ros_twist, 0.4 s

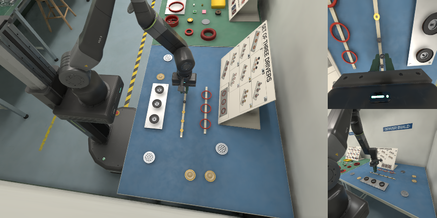R 511 80 46, 0 0 -100, -100 0 0, 15. Base. Camera 551 -449 840, -14 46 -88, 99 13 -9

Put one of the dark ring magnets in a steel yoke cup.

twist: {linear: {x: -0.128, y: -0.154, z: 0.039}, angular: {x: 0.00, y: 0.00, z: 0.00}}
gripper: {position: 0.010}
cmd_vel: {linear: {x: 0.000, y: 0.000}, angular: {z: 0.000}}
